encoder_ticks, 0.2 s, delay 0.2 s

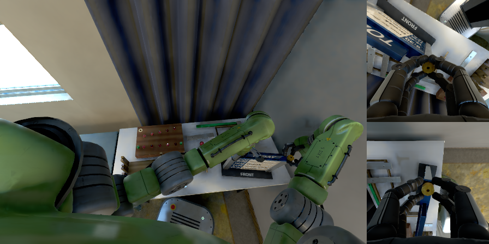R joints 24 -18 88 32 134 128 -95, 469 -376 232, 0 -1 -100, -91 -42 0, 16, tips 19 -16 147, 18 16 146, -18 16 147, -18 -16 147. L joints -45 -4 76 32 47 -129 50, 409 -133 233, 0 0 -100, -75 67 0, 0, tips 19 8 147, 18 -6 146, -18 -8 147, -18 7 146. Torso joints 831. Base. Camera 100 19 884, 52 17 -84, 31 -95 0
2326,1846,3049,2414,3571,3506,965,16,19,-16,147,18,16,146,-18,16,147,-18,-16,147,1534,1999,2911,2409,2579,575,2617,0,19,8,147,18,-6,146,-18,-8,147,-18,7,146,831,0,0,2048

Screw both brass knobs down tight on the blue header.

2327,1837,3112,2328,3605,3454,444,2,19,-8,144,18,6,142,-18,5,142,-18,-4,142,1534,1999,2910,2410,2578,577,2617,0,19,7,146,18,-4,146,-18,-6,146,-18,6,147,831,0,0,2048
